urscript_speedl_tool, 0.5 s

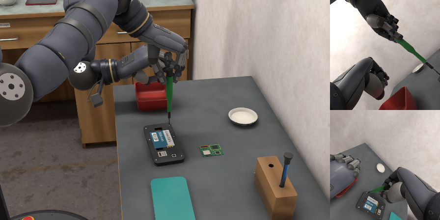R 7 470 830, 5 99 -10, 97 -3 23, 2, tips 15 35 124, 16 59 125, 6 45 63, -10 43 56, -22 42 50. L 16 527 946, 85 49 19, -51 86 6, 0, tips 21 -44 80, 18 -48 125, 6 -43 74, -10 -40 67, -22 -39 60. Base. Camera 1489, 0 56 83, 100 1 0

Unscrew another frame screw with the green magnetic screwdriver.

speedl(in_tool([0.000, 0.000, 0.000, -0.10, 0.03, -0.90]), a=5) # right
rq_move(255) # right
set_thumb([0.002, 0.000, -0.002]) # right
set_index([0.000, 0.000, 0.000]) # right
set_middle([0.000, 0.000, 0.000]) # right
set_ring([0.000, 0.000, 0.000]) # right
set_little([0.000, 0.000, 0.000]) # right
speedl(in_tool([0.000, 0.000, 0.000, 0.00, 0.00, 0.00]), a=5) # left
rq_move(255) # left
set_thumb([0.000, 0.000, 0.000]) # left
set_index([0.000, 0.000, 0.000]) # left
set_middle([0.000, 0.000, 0.000]) # left
set_ring([0.000, 0.000, 0.000]) # left
set_little([0.000, 0.000, 0.000]) # left
set_base([0.000, 0.000, 0.000])
